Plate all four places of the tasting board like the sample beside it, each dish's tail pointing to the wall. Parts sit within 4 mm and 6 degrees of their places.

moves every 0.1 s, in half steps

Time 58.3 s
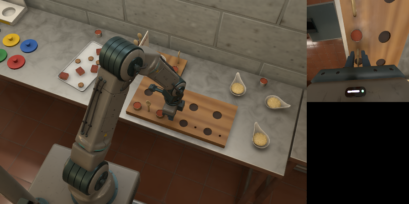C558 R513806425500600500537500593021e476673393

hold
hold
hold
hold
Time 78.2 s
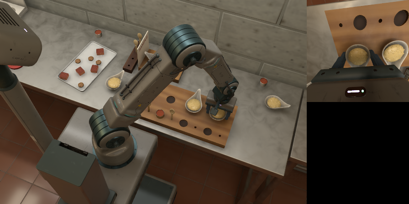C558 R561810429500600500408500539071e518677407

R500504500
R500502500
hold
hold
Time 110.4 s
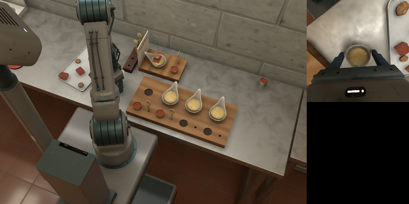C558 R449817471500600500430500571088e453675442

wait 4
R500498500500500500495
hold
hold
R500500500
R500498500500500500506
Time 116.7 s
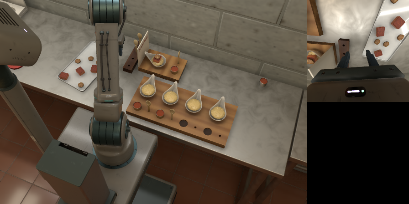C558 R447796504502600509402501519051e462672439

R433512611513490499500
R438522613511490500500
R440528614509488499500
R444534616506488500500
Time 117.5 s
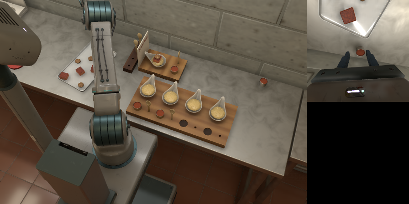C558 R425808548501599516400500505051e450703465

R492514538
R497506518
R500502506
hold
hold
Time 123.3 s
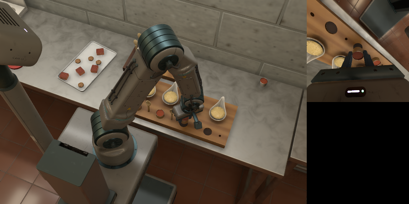C558 R525804420493599516408499461034e502664393

R499522502
R500510500
hold
hold
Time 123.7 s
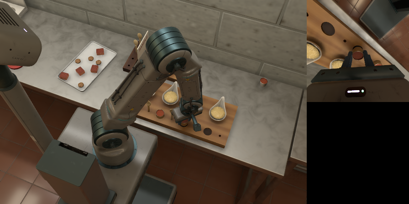C558 R525808420493599516408500461034e506666394

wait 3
R501502503
R501506503
R499508502
R498508499
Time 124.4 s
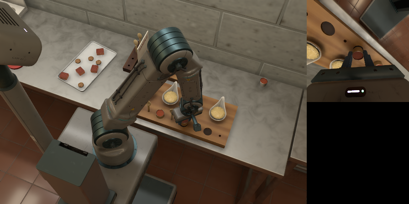C558 R525809421493599516408500461034e507667394

R498510499
R500510500
R502510501
R500508500
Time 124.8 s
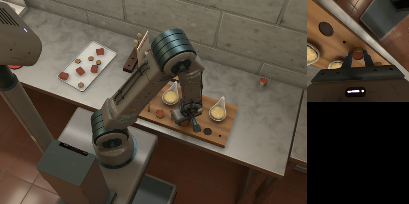C558 R525811421493599516408500461034e510668394

R500506500
hold
hold
R500502500500500500514
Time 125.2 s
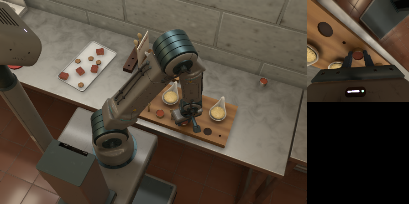C558 R525811421493599516408500461034e511669394

hold
hold
hold
hold
hold
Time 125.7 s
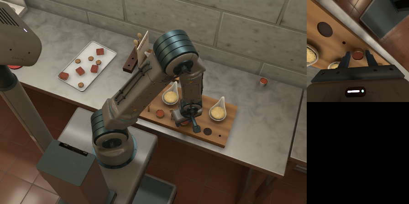C558 R525812421493599516408500461048e511669394

R500490500
R500478500
R504454506
R516432515500502500500
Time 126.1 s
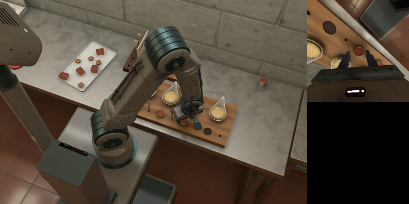C558 R526805422493599516408500461048e505666394

R537426536500508500500
R561432558500514500500
R582454575500518500500
R595476582500520500503
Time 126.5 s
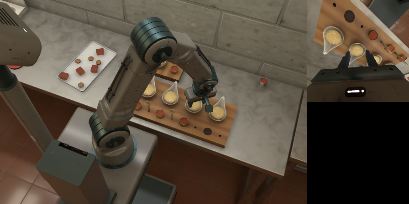C558 R540792434495599516404500472048e497662398

R603492583500522500500
R606498580500522500500
R608500576501522498500
R610502571501522498500
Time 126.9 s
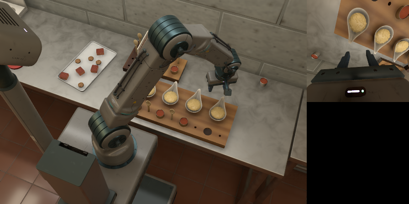C558 R563792451498599516401500487051e508671409

R612504565501520498500
R615510562501520498500
R617522559503522499500
R620534556503522499500
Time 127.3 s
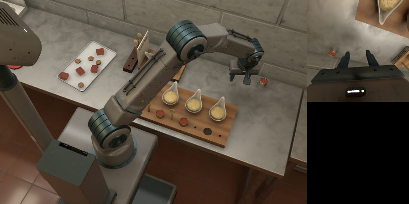C558 R587795465500599517400499503051e520686419

R623546548501522498500
R620550545501520498500
R606548537501518498500
R590542527501516498500
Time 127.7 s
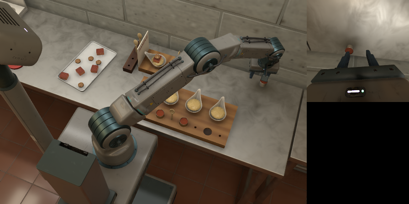C558 R611805474502599516401500517051e535711427

R564534517501512498500
R539524509503508499500
R520512504
R508506501
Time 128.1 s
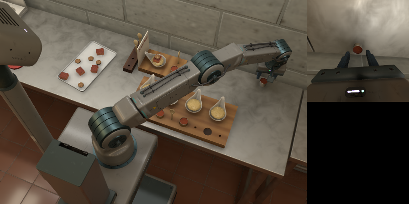C558 R618809475503599516402500522051e540728427

hold
hold
hold
R500506500
R501514503
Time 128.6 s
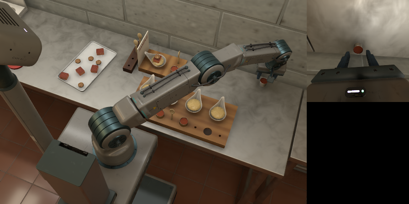C558 R618810476504599517402500522051e540729427

R501524503
R501532503
R500530500
R500524500
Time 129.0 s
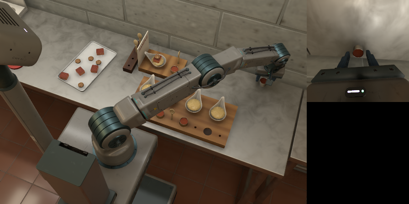C558 R619816476503599517402500522051e541733428

R500512500
R500506500
R500502500
hold
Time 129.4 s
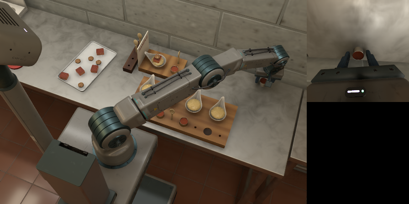C558 R619818476504599517402500522051e541734428

hold
R500500500500500500480
hold
hold
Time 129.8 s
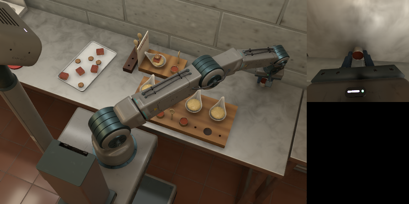C558 R619818476504599517402500522034e541735428

hold
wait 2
R498496499
R496490494
R487474478
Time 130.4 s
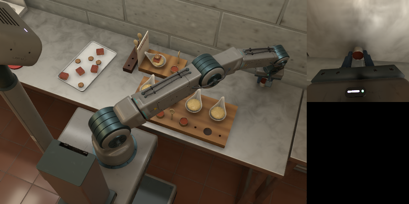C558 R618817475504599517402500522033e541733428

R474458456500498500500
R457448429e470374478
R439446409500498500500e462364466
R425446400498496499500
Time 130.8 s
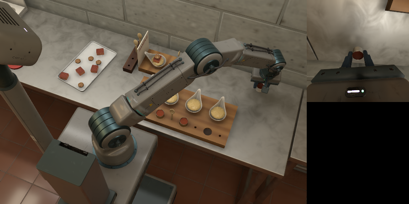C558 R608806459504598517402500520033e535708422

R419446395
R413452397499496502500
R409460402499496502500
R403474406499496502500
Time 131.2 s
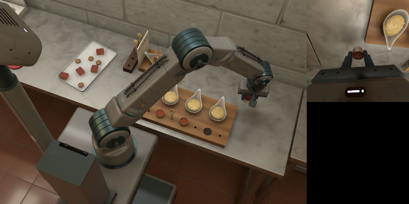C558 R589796438504598517402501518033e524684410

R399486411499496502500
R397496417499496502500
R395498422499496502500
R394500431499496502500
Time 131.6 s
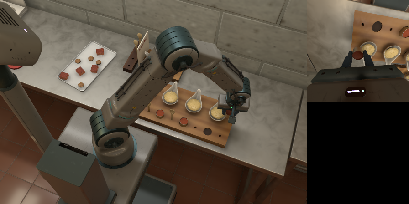C558 R567795421503598517401501515033e512670398

R399500439499496502500
R418508453
R438516465499498502500
R462532481
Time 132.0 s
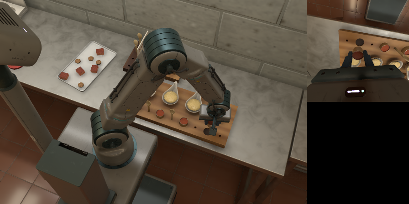C558 R551797411503598517401500513033e504664391

R482544491
R494546498
R499538497
R500524500
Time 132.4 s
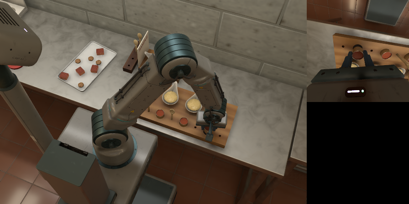C558 R549806411502599517401500513033e511668390

R500512500
hold
hold
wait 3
R501506503
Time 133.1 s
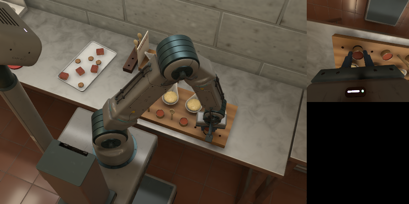C558 R549807411502599517401500513033e512669390

R502510505
R503510503
R500508500
R498510499
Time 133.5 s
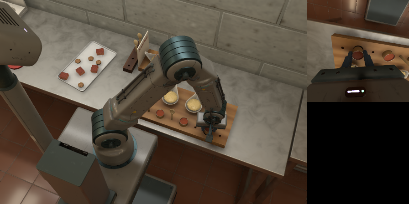C558 R550809411502599517401500513033e514670390

R500512500
R500510500
R500506500
R498504499
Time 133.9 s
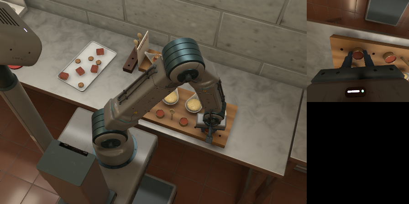C558 R550811411502599517401500513033e516672390

R500504500
hold
hold
R500500500500500500514
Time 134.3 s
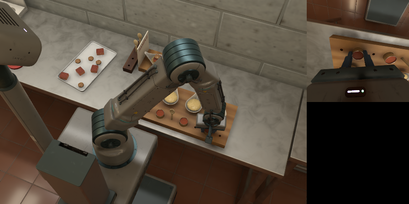C558 R550811411502599517401500513033e516672390

hold
hold
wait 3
R500492500
R499480502
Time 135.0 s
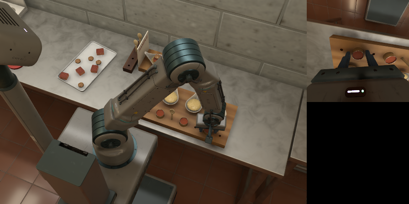C558 R550811411502599517401500513047e516672390

R497454501
R494430504
R483420517
R465424534
